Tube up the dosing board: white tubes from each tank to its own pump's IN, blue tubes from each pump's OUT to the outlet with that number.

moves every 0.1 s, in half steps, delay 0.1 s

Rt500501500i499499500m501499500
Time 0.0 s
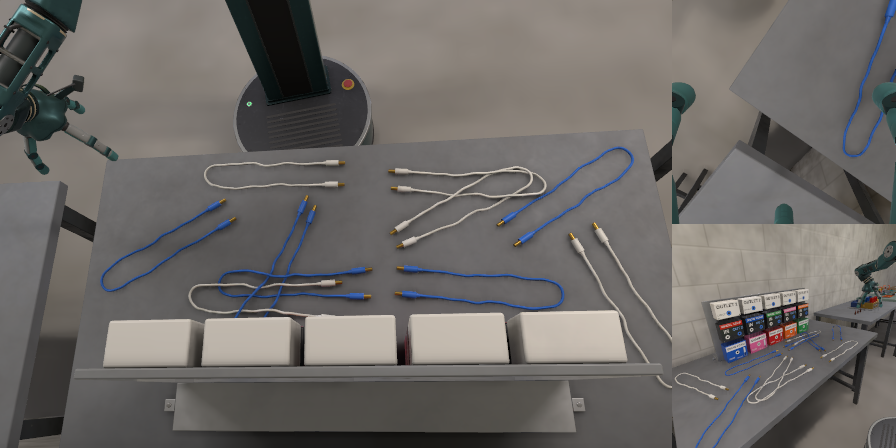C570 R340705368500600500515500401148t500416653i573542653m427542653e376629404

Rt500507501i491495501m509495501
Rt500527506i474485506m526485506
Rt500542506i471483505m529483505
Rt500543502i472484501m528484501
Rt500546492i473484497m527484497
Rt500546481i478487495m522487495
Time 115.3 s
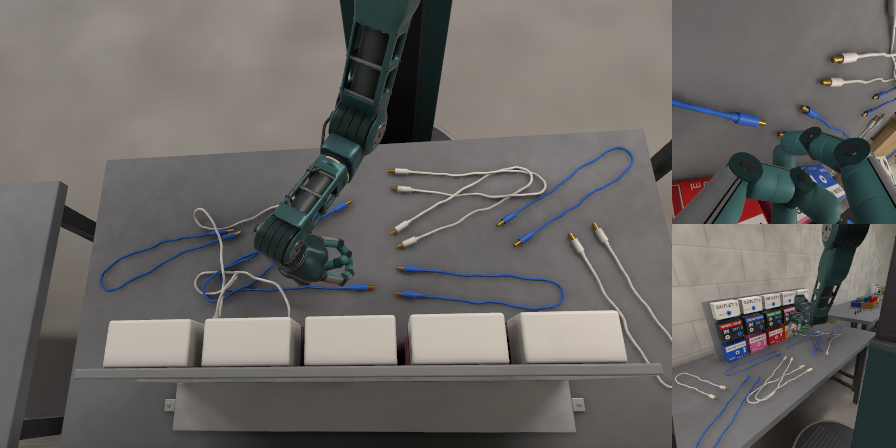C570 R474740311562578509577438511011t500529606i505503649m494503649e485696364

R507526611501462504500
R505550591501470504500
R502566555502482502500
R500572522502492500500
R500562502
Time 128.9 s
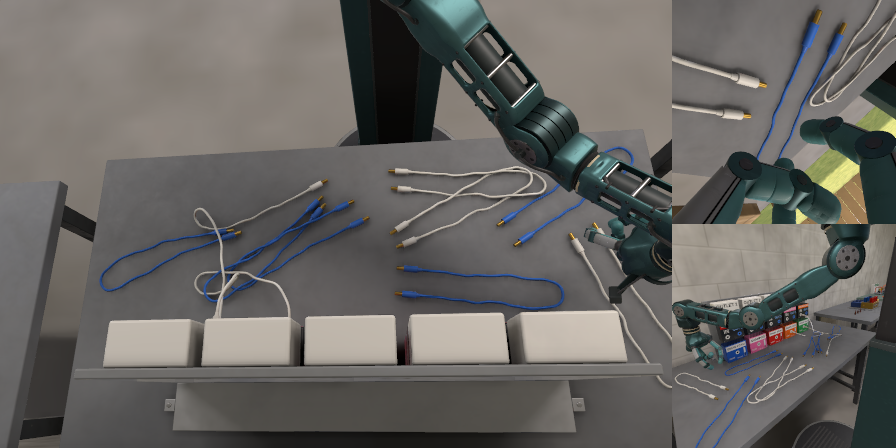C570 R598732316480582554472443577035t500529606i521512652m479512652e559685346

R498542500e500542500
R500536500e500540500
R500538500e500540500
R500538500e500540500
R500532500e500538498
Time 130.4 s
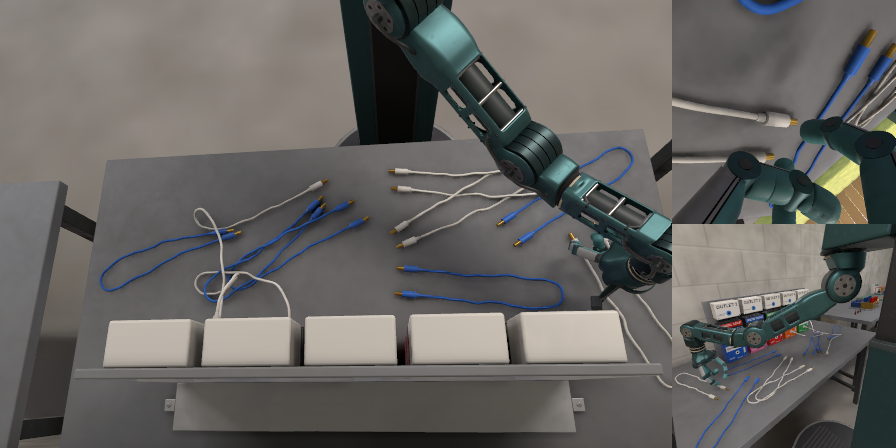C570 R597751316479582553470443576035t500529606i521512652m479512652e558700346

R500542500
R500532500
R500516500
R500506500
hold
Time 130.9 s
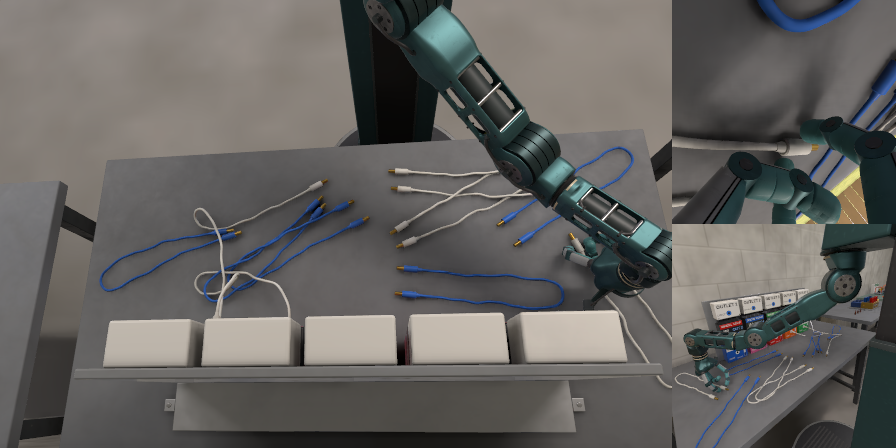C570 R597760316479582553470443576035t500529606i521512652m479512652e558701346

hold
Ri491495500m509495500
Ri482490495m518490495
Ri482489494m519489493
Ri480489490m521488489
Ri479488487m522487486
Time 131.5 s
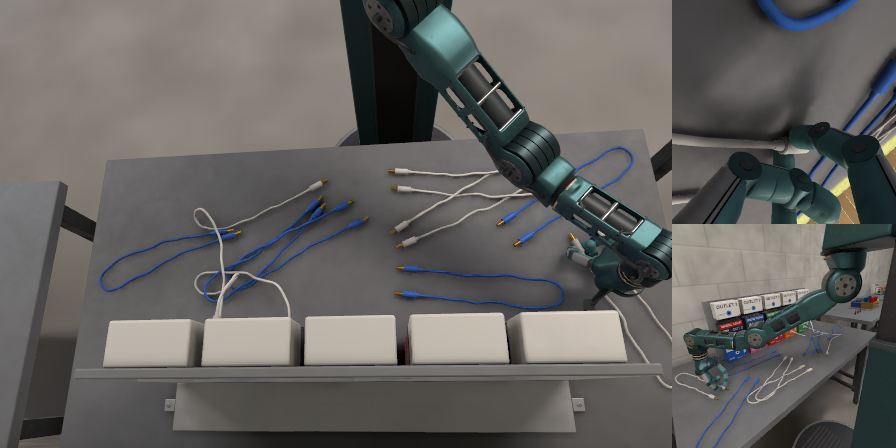C570 R597759316479582553469443576022t500529607i512507652m488507652e558701346

hold
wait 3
R500502500
R500494500e500494502
R500482500e500480502
R500468500e500466500
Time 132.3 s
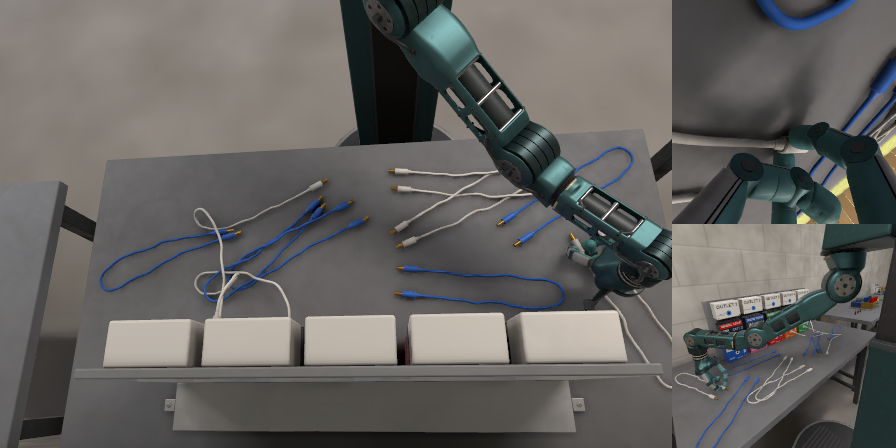C570 R597759316479582553470443576021t500529606i512507652m489507652e558701346

R498458500e500460500
R498450500e500456500
R500444500e500454500
R500446500e500454500
R500452500e500454500
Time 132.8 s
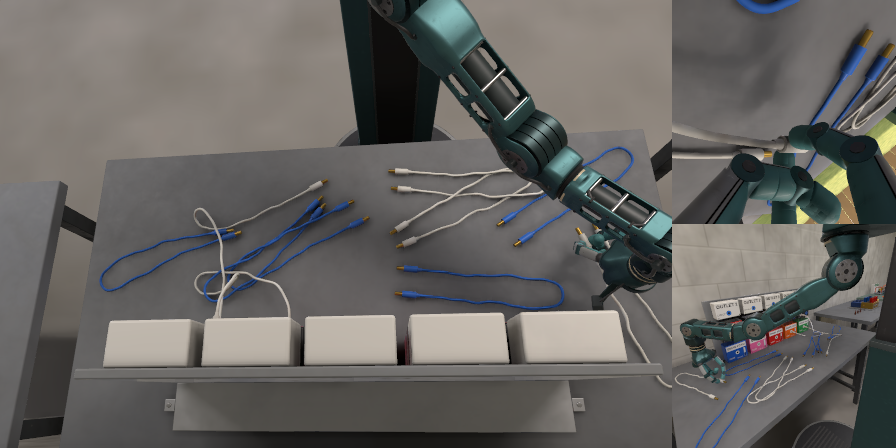C570 R597746316479582553470443576021t500529607i512507652m489506652e558689347

R500456500e500454500
R500456500e500456500
R500458500e500458500
R500458500e500458500
R500460500e500458500
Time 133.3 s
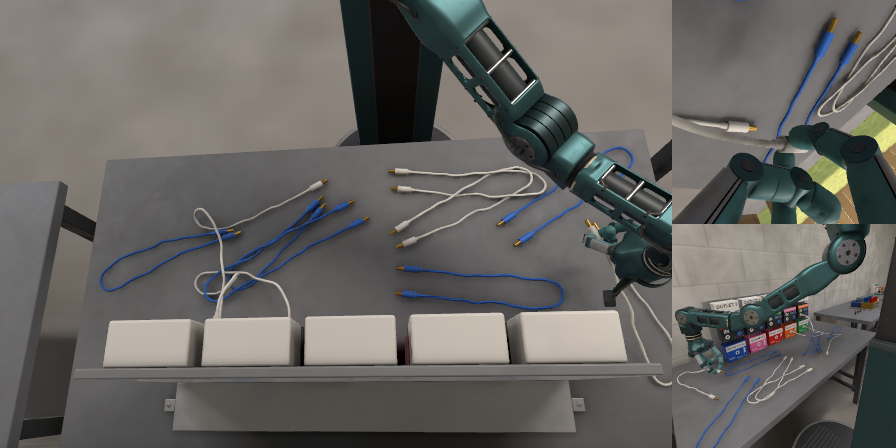C570 R597734316479582553470443576021t500529606i512507652m489506652e558677346

R500460500e500458500
R500458500e500458500
R498460500e500458500
R498456500e500456500
R500454500e500454500
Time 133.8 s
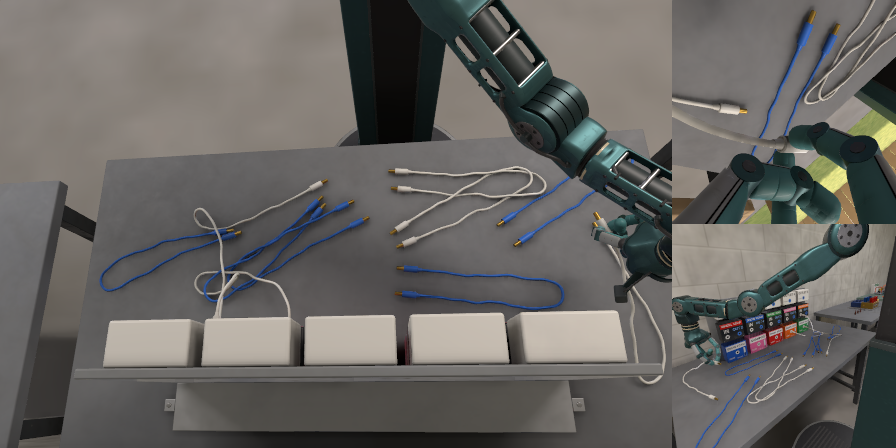C570 R597724316479582553470443576021t500529607i512507652m489506652e558666346

R500454500e502456500
R500458500e500458500
R500458500e500458500
R500458500e500458500
R500462500e500458502
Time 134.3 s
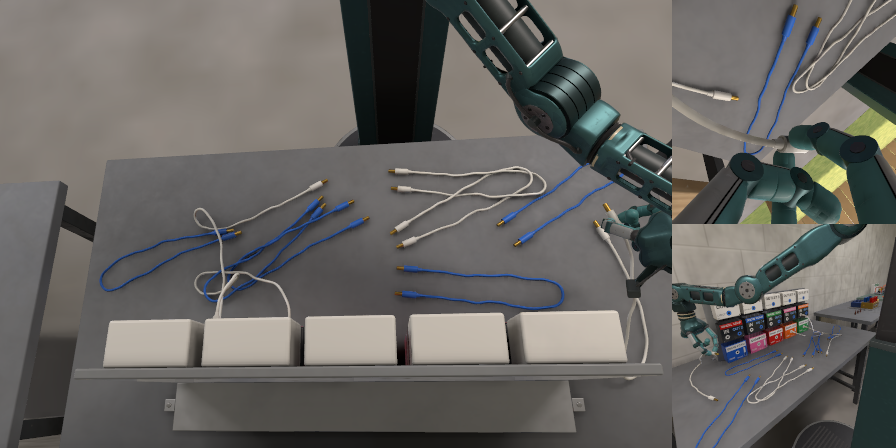C570 R597714316479582553470443576021t500529606i512507652m489506652e558657346

R500470500e500458502
R500482500e500472502
Re500488500
hold
R500498500
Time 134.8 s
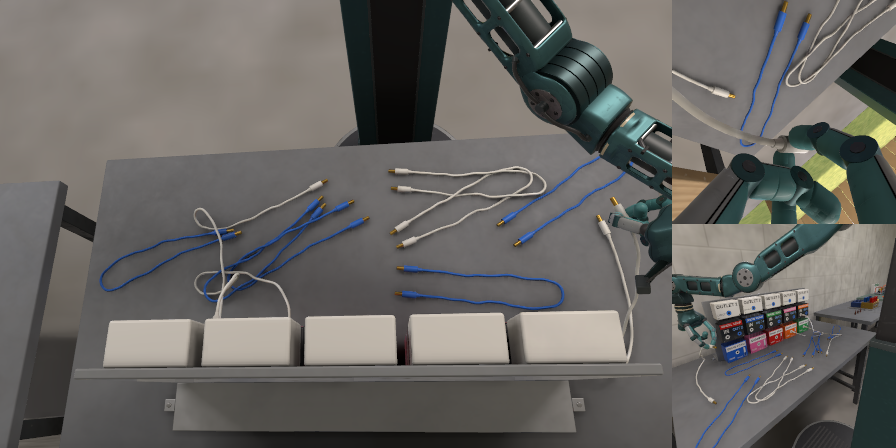C570 R597707316479582553470443576021t500529607i512507652m489506652e558649346

hold
hold
hold
hold
hold
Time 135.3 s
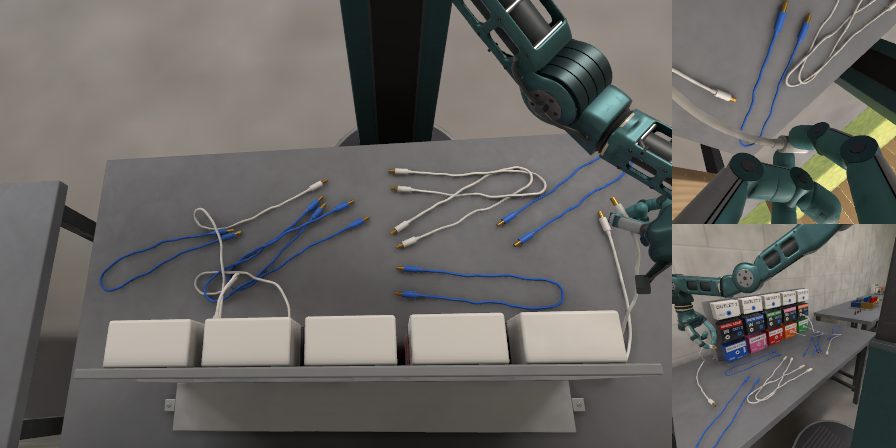C570 R597707316479582553470443576021t500529606i512507652m489506652e558649346

hold
hold
hold
R492504500500514500500
R485512497500530500500
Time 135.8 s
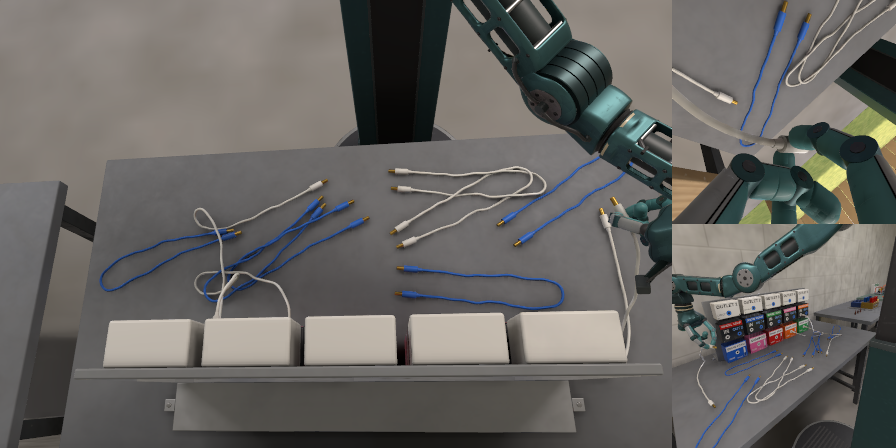C570 R597707316479582553470443576021t500529607i512507652m489506652e558649346

R477518496502548498500
R473520495504558497500
R466522494504566497500
R466522494504570497500
R467524496504570497500
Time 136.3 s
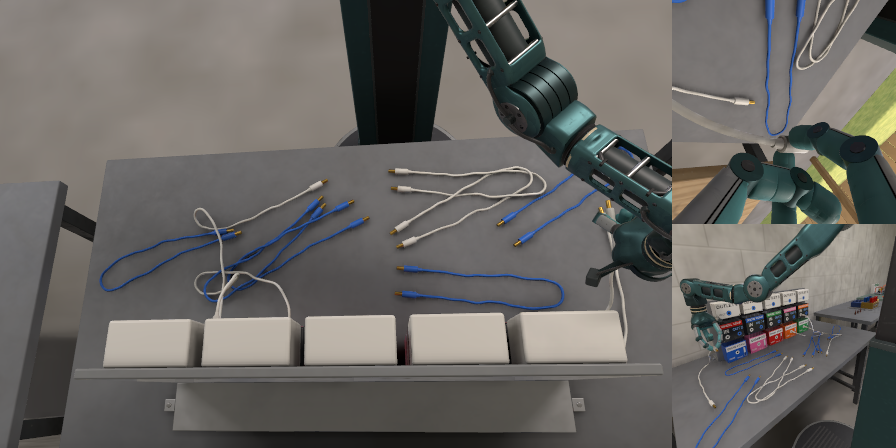C570 R592712315509581558508442581021t500529606i512507652m489506652e546663348

R467524496506570499500
R467524496506570499500
R467524496506570497500
R467524496506570497500
R467522496506570499500
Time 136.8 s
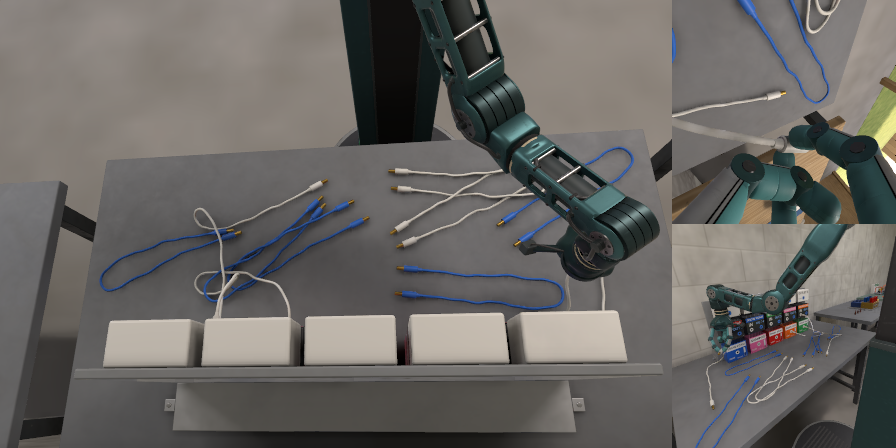C570 R584718314544578544552438559021t500529607i512507652m489506652e533675355

R467522496506570499500
R465522496506570499500
R465522496504572499500
R465522496506572499500
R464522494506570499500
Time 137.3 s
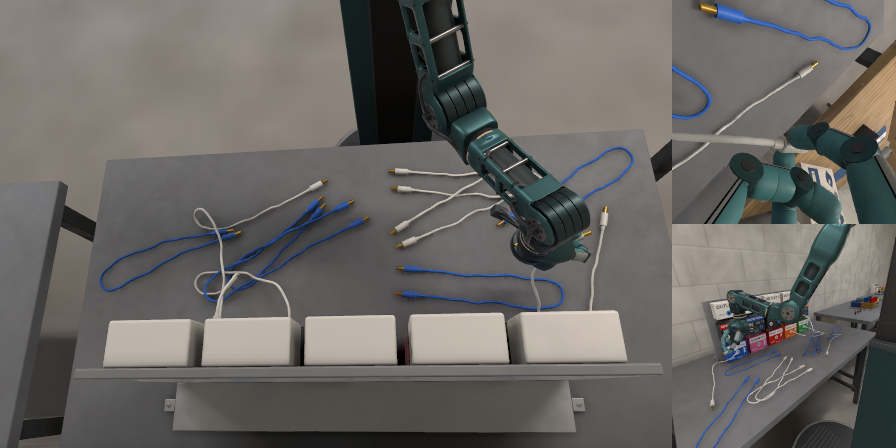C570 R577723312563576516574435519021t500529606i512507652m489506652e524682364

R466522494506570499500
R466522494506570499500
R466522494506570501500
R466520492506572501500
R466522490508572500500
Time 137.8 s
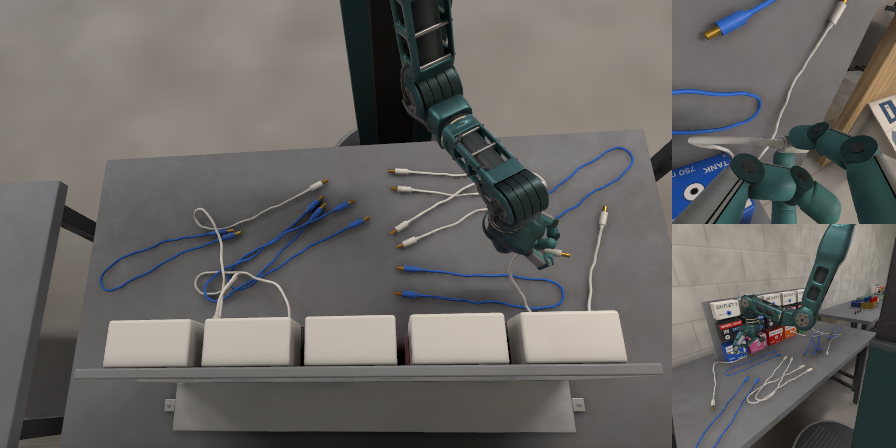C570 R568729310562576480569435469021t500529607i512507652m489506652e517688375

R465522488509570502500
R466524484509570502500
R470526479509572502500
R471530475509572504500
R475534466509568504500
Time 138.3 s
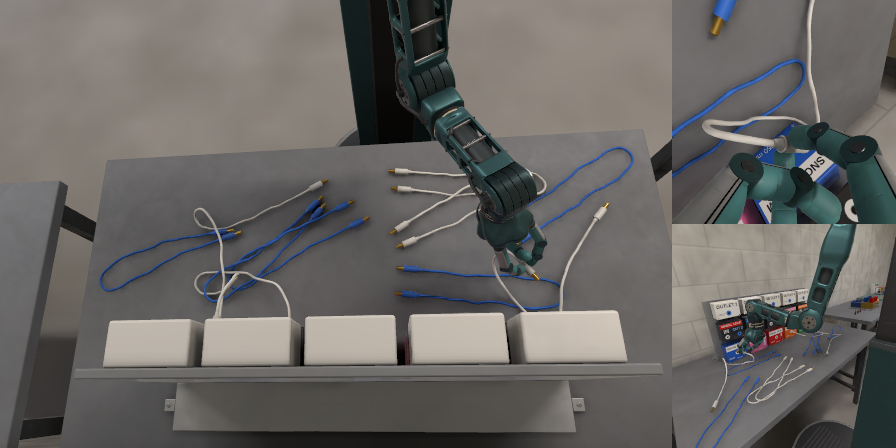C570 R557736305535580451532440426021t500529606i512507652m489506652e516690379

R480538457511564504500
R489538453509552502500
R497534454506538501500
R504526458504522501500
R509516464
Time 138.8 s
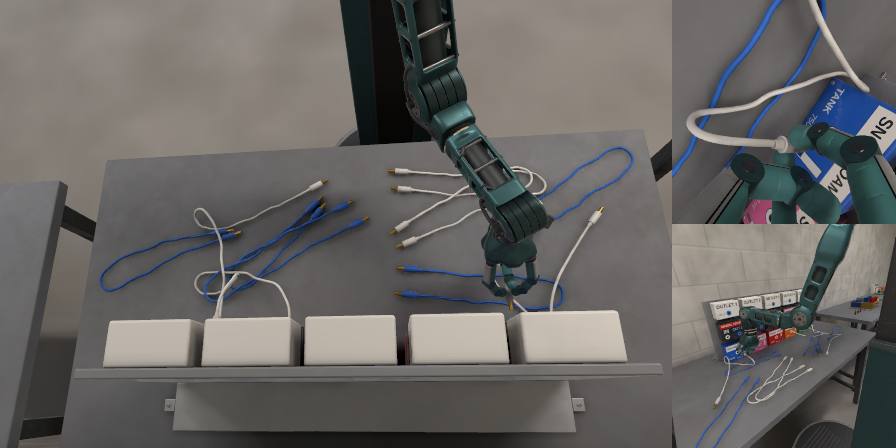C570 R554745295509584446498446416021t500529607i512507652m489506652e520686371

R511510471
R510506478
R506502487
hold
hold
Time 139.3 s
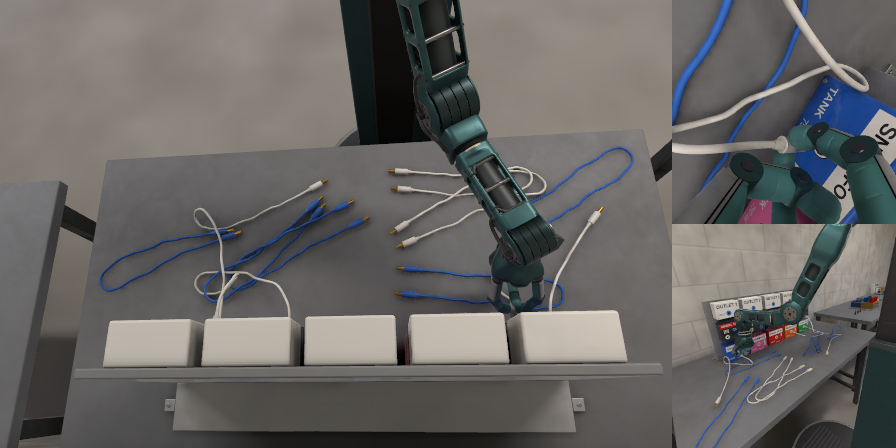C570 R556748288507585447495447415021t500529606i512507652m489506652e523682363

hold
R500500498492498500500
R499502496486496499500
R501502494487496498500
R500500492
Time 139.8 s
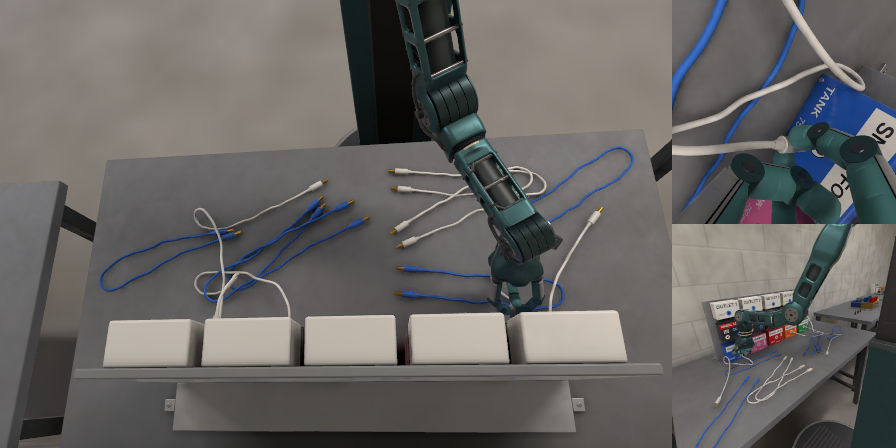C570 R556748287508581442497442418021t500529607i512507652m489506652e522684366

R500500490
R498500490
R500500490
R500500490
R500500492
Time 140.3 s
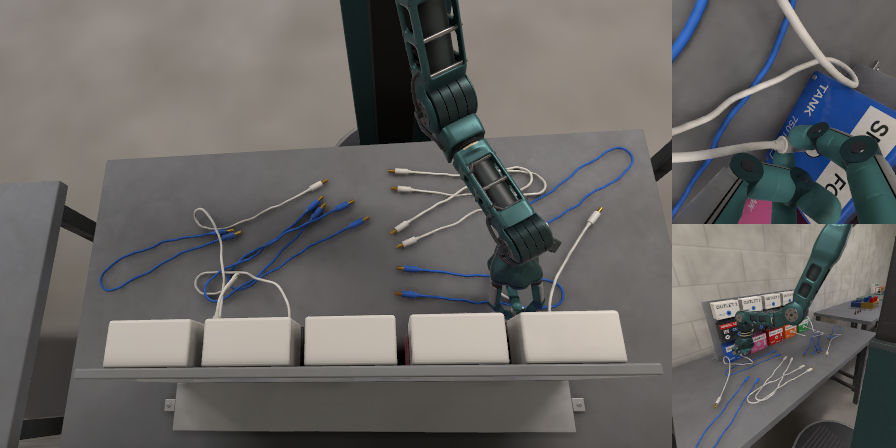C570 R556748285509580441497441419021t500529606i512507652m489506652e523683364

R500500492
R501500494
hold
hold
hold
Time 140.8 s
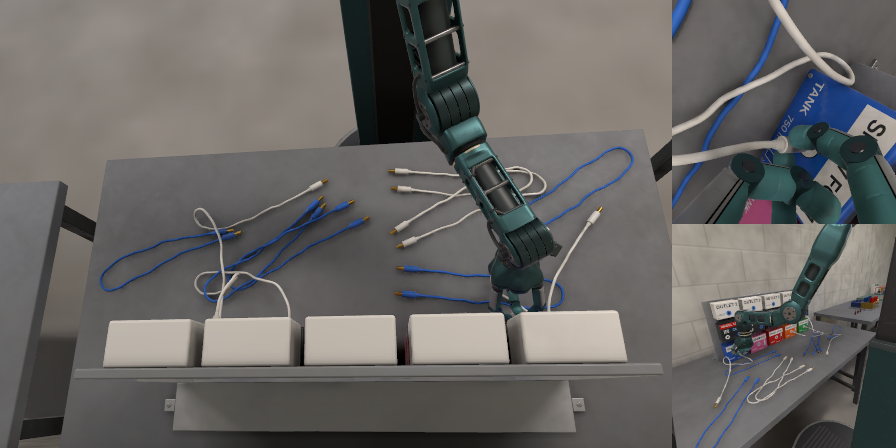C570 R556748283509580441497441419021t500529607i512507652m489506652e523682363

R499500494
R499500486
R501500482
R501502484
hold
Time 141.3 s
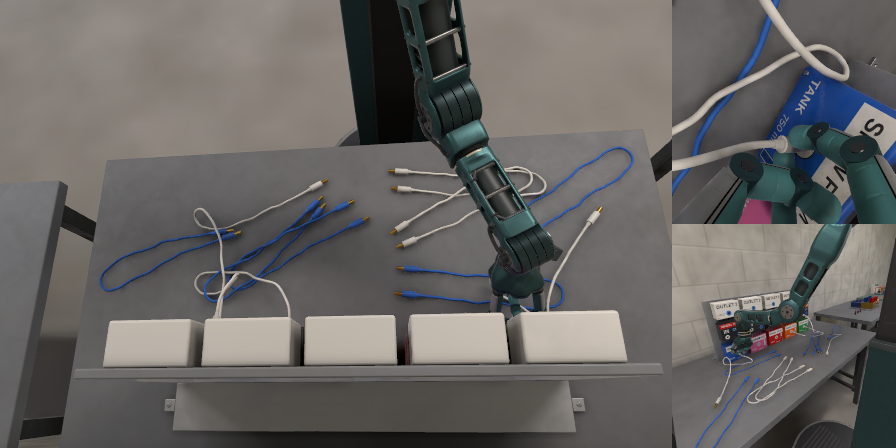C570 R556748281509581442497442419021t500529606i512507652m489506652e524681360

hold
R500500490
hold
Ri497498497m504498496
Ri512507498m488507498
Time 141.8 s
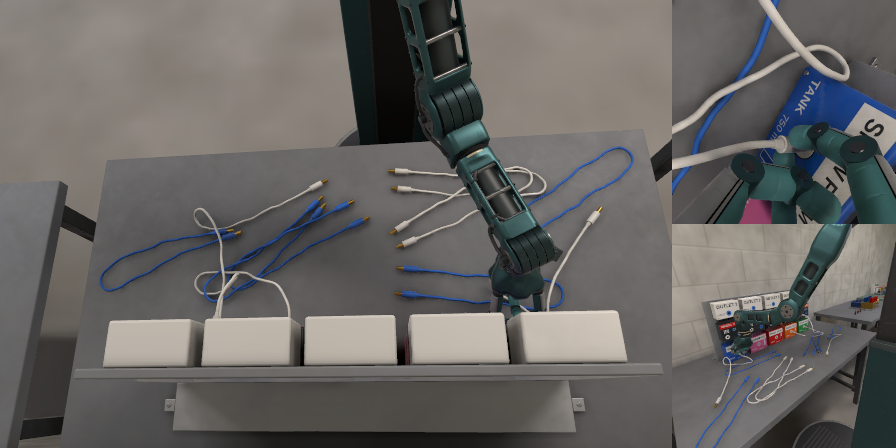C570 R556748281509581442497442419021t500529607i512507652m489506652e524681360

hold
Ri512507498m488507498
Ri505503502m494503502
Ri499500503m500500503
Ri497498503
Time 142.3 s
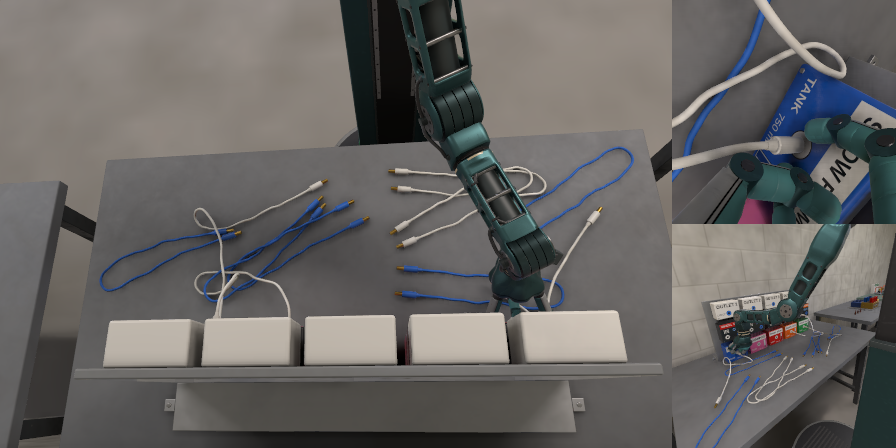C570 R556748280509580441497441419040t500529606i524514651m476514650e524680359

R502500502i496498501m503498501
hold
R500500500
hold
hold
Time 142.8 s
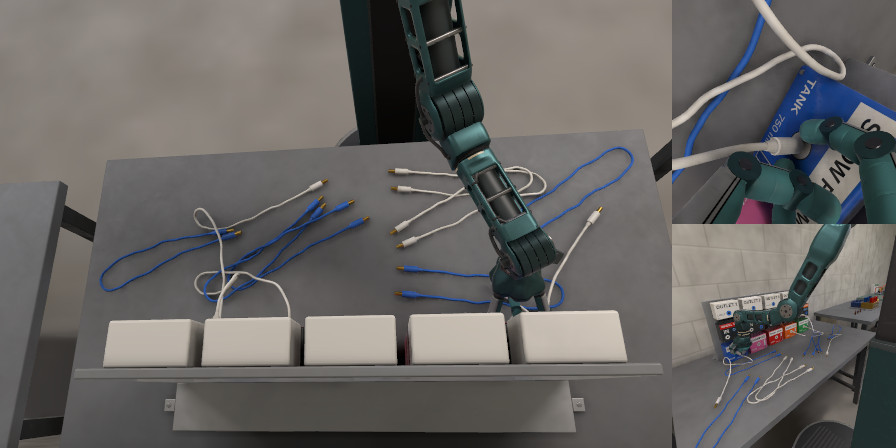C570 R556748280509580441497441419035t500529606i520512652m479512652e524680359

hold
R500502512
R500506522
R500508531
R501506526
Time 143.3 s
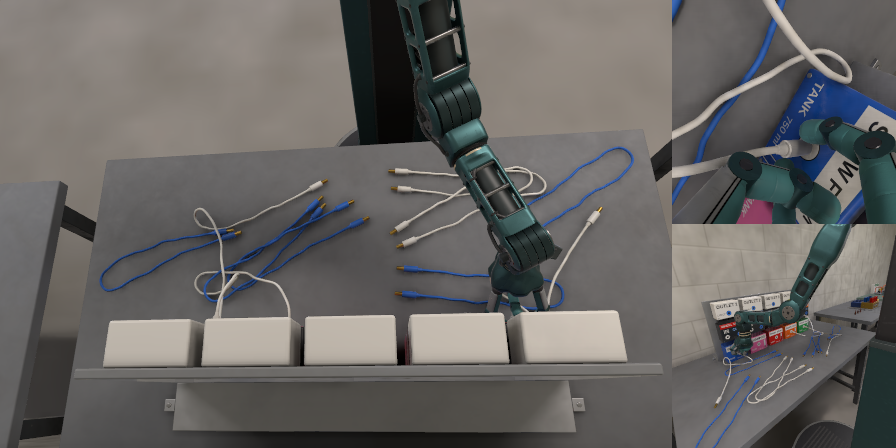C570 R556749284509580441497441419035t500529606i520512652m479512652e523682363

R499504518
hold
hold
hold
hold
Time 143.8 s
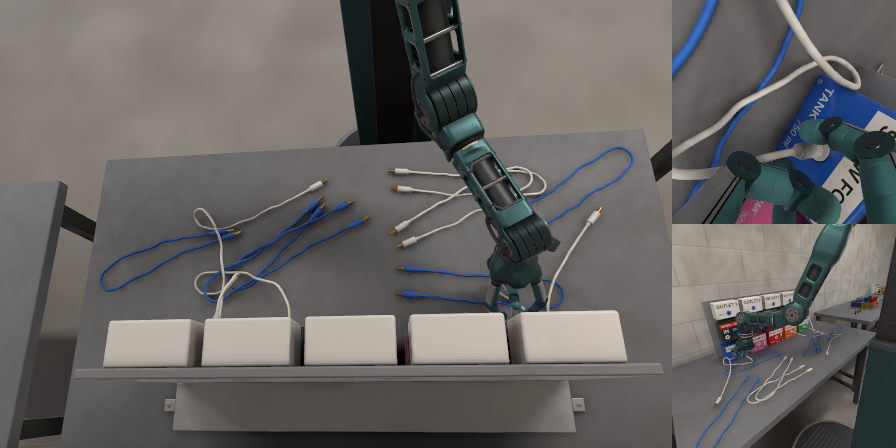C570 R556749286509580441497441419035t500529607i520512652m479512652e522684365

Ri491495500m509495500
Ri478487488m521488490
Ri476486485m523486485
Ri480488484m521488484
Rm518490486
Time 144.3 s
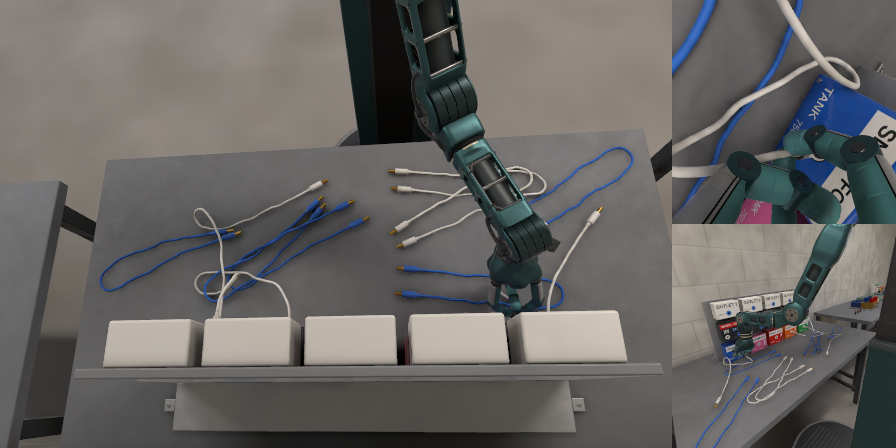C570 R556749286509580441497441419014t500529607i507504646m492504647e522683365

hold
hold
hold
Ri483490487
hold
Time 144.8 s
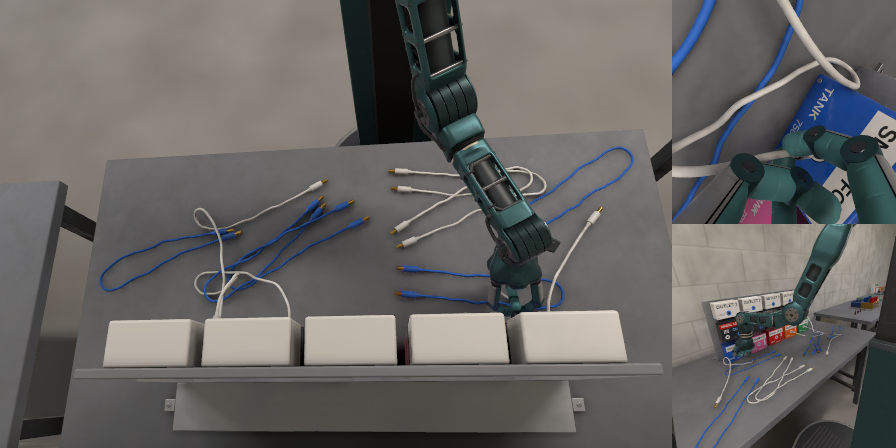C570 R556749286509580441497441419014t500529606i507504646m493504646e522683365

hold
R500500492
R500500480
R501498473
R500496469m520488483
R501494461i480488482m521488482
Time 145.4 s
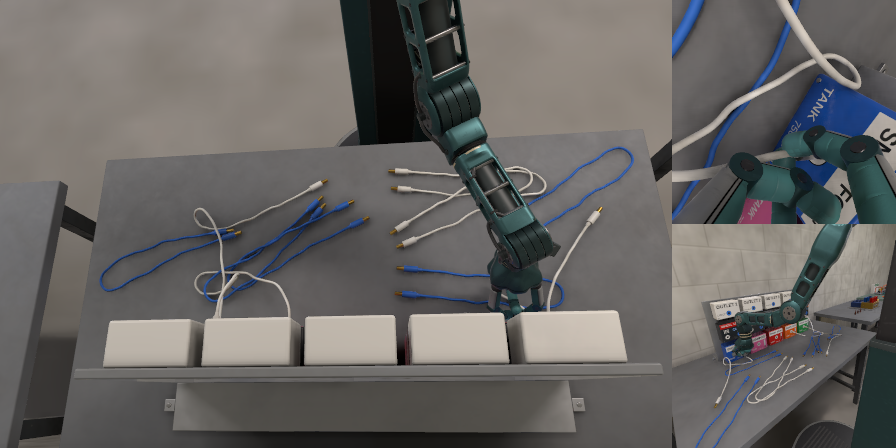C570 R556750284509581442497442418013t500529607i506504645m493504645e523682361

R502492455i480488482
R502492455
hold
hold
hold
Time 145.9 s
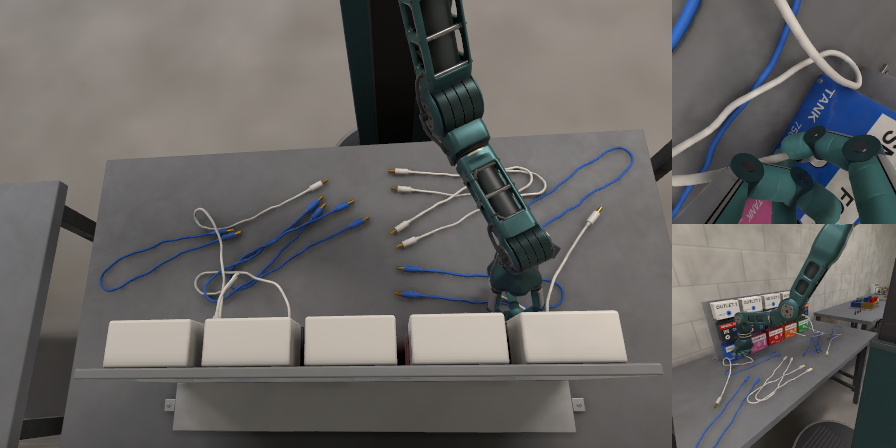C570 R556751283509582443498443418012t500529606i506503643m494504644e524680359

R500490469
R501490482
R500490492
R500490500
R501490504m520488483
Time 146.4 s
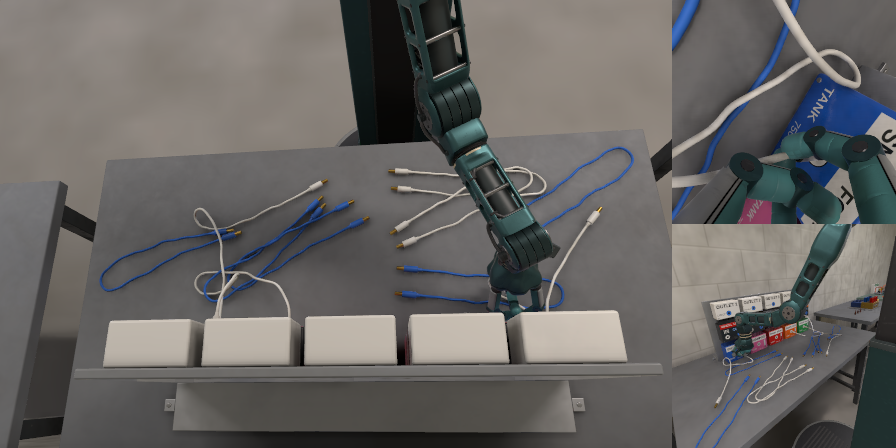C570 R556750284509581442497442419013t500529607i506504644m494504644e523682362

R501492506
R501494506
hold
hold
Ri514508508m486508508
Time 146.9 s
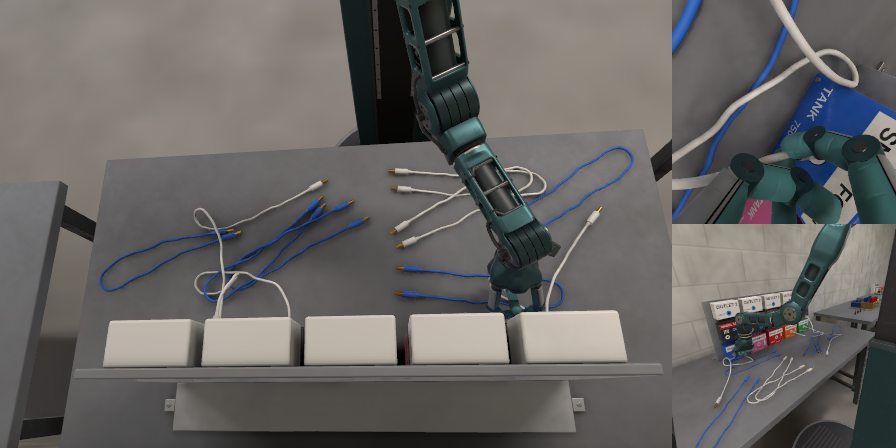C570 R556750284509580441497441419013t500530606i506504644m493504644e523683363

hold
hold
R500498502i507504503
hold
Ri501501500
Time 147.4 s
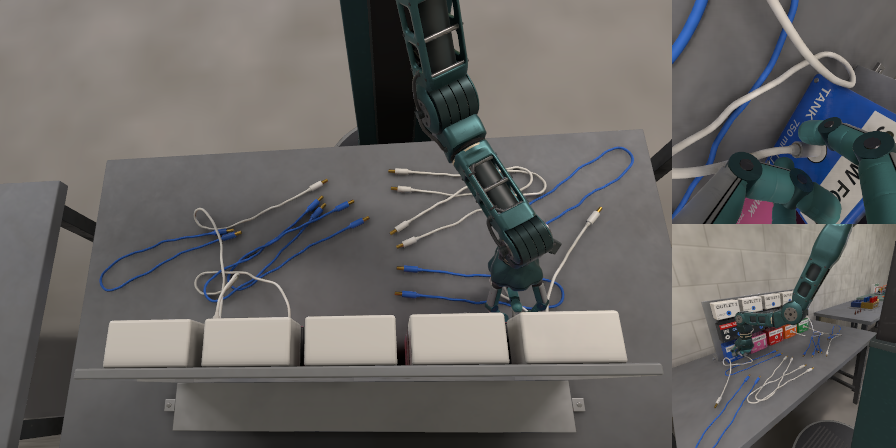C570 R556749285509580441497441419034t500529606i520512653m480512652e523683364

R498500500
R498500500
hold
hold
hold
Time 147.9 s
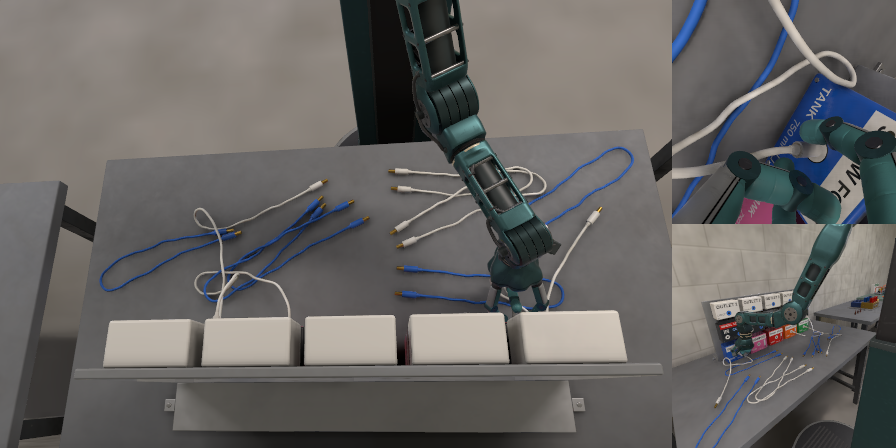C570 R556749285509580441497441419034t500529607i521512652m480512652e523683364

hold
R500488508
R498474521
R490464534500504500500
R481458542500512502500
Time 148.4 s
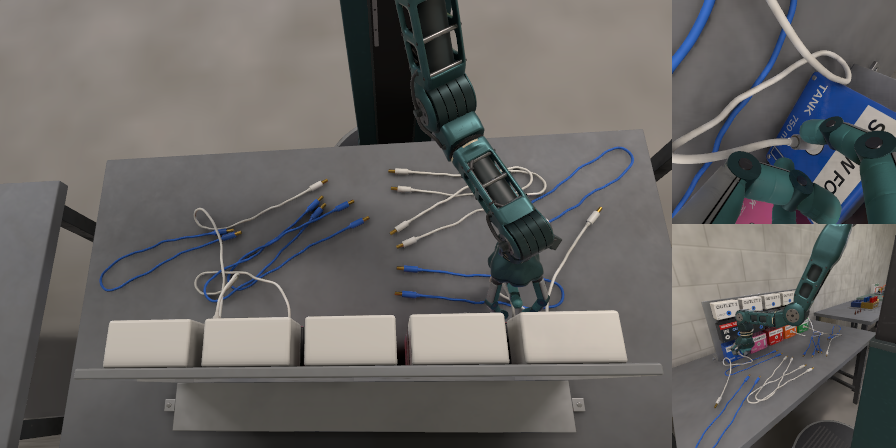C570 R555745288509580441496441419034t500529606i521512652m480512652e521685368

R465456551500524502500
R450456560501538504500
R434460569501552504500
R422462574501562504500
R416472573499568504500
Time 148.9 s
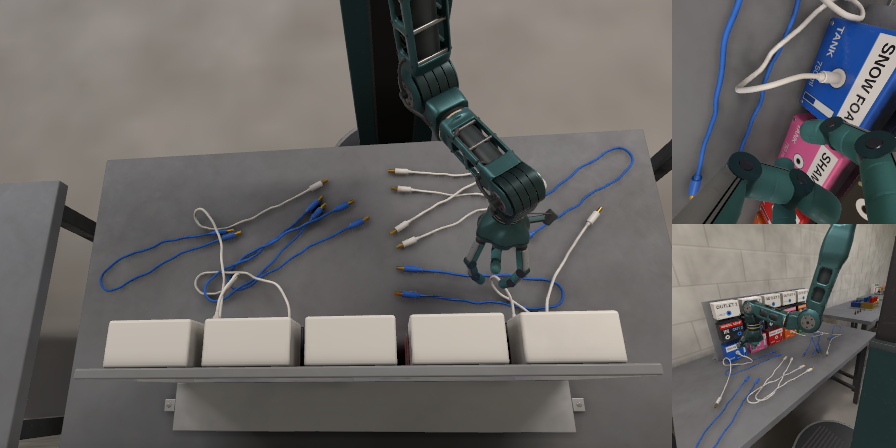C570 R543735302488581442473441424034t500529606i521512652m480512652e516689379

R415482569499570504500
R418494564501572504500
R422504560503572506500
R428516552503566507500
R437528544503560507500
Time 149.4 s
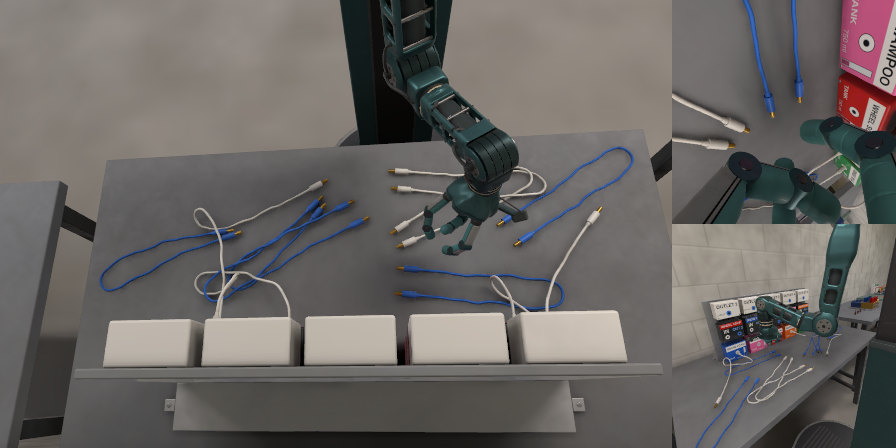C570 R519733321451579464434439456034t500529607i521512652m480512652e509692393

R452544536503548506500
R466554523501534506500
R484554511
R496544503
R502526500
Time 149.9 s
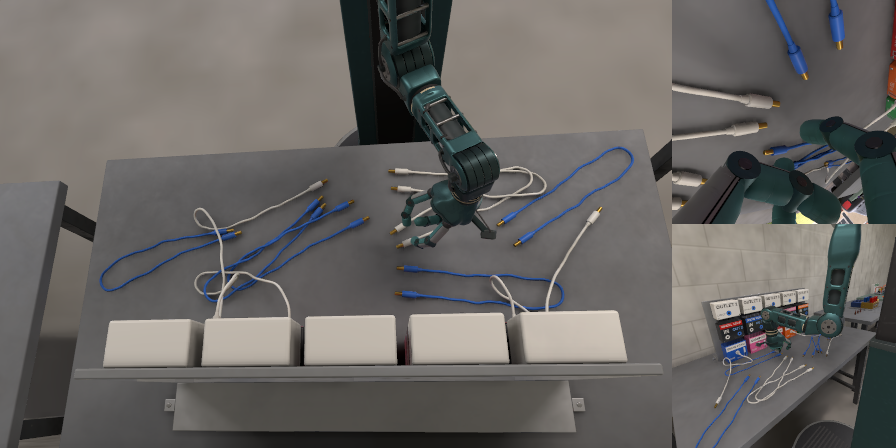C570 R511745327441578479427437473034t500529606i521512652m480512652e508693395

hold
hold
hold
R498522500500496500500
R498546500498494502500
R498556500498494502500
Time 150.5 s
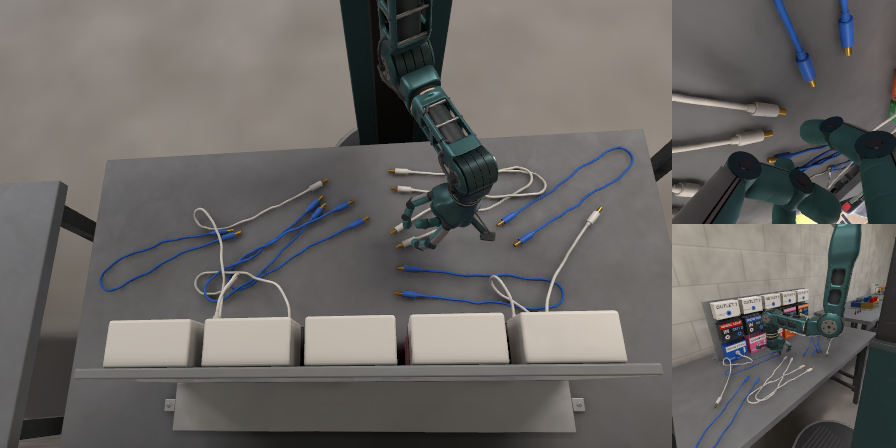C570 R511747327441578478427437473035t500530606i521512652m480512652e507693396

R500550500
R502540500
R502528500
R500514500
hold
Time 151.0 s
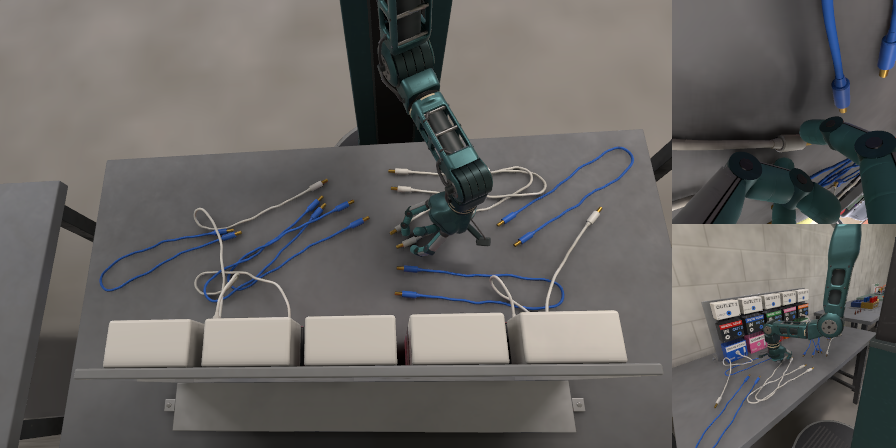C570 R511759327441577476429436471034t500529606i521512652m480512652e508693396

hold
hold
Ri491495500m509495500
Ri483490495m518490495
Ri482490494m519489493
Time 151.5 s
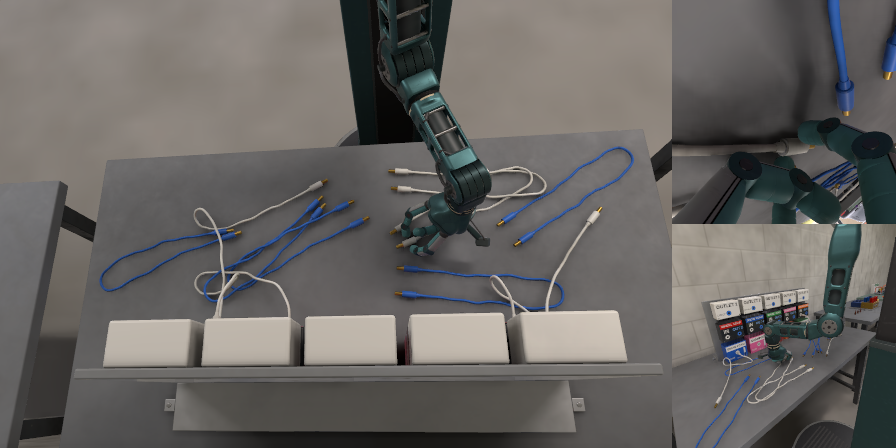C570 R511760327441577476429436471028t500529607i516510652m484509653e507693396

Ri482490492m520488490
Ri480489489m522488487
hold
Ri480489488
hold
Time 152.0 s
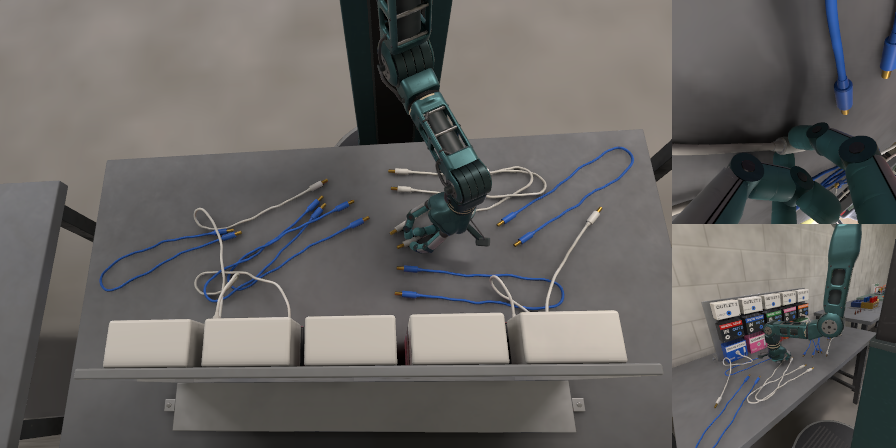C570 R511759327441577476429436471021t500529607i511507652m488507653e507693396

hold
R500488500
R500470500
R500444500
R500428500
R500432500
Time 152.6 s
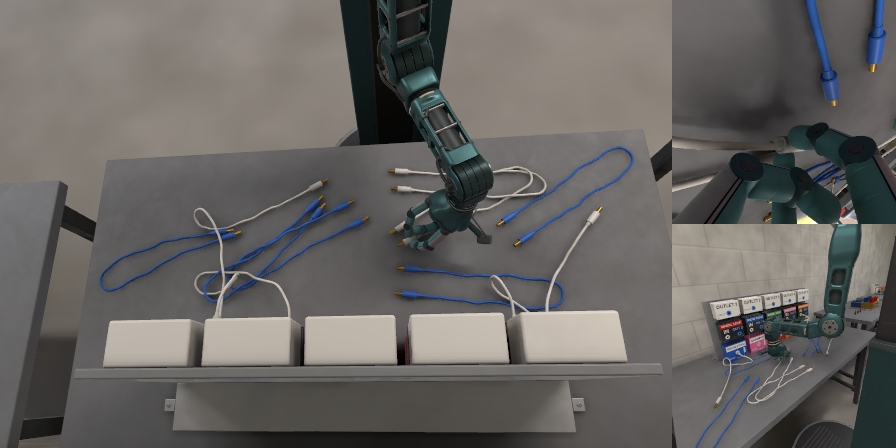C570 R511751327441577476429436471021t500529606i511507652m488507652e507693397

R500448500
R500470500
hold
hold
hold
